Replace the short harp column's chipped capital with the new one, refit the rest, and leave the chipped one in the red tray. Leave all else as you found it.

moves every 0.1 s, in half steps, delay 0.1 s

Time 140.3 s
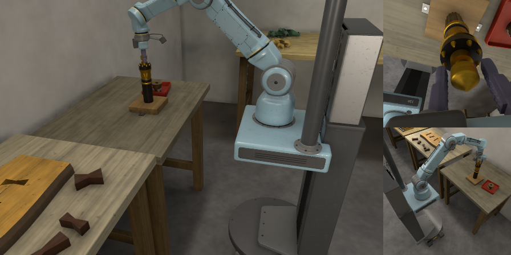C530 R443603579500600500467500594041e509529538

R515500512500394500500
R512500514500396500500
R507500514498396501500
R503500519498398501500
R501500520500398500500
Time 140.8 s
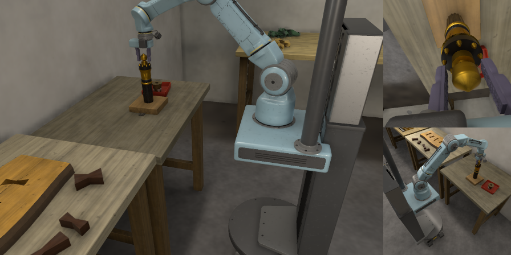C530 R446603583500600500402500522041e515528546

R496500515500404500500
R493500513498414501495
R492500506498438501500
R492500502500464500460
R495500498500484500500
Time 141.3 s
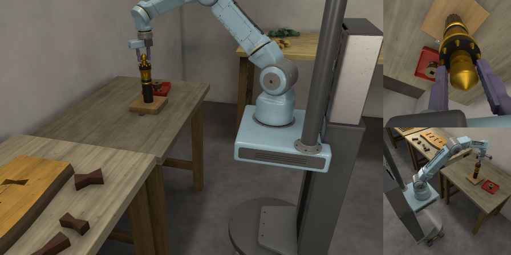C530 R445603586500600500414500449034e517531553

hold
hold
hold
hold
R504500498500528500500
